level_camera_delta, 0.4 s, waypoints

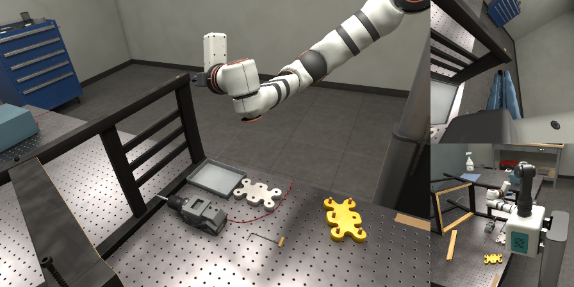R -69 287 716, -48 33 81, 7 -91 41, 3. Camera 627, -5 56 82, 100 10 0

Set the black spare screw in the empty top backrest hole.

R464455535458538540497
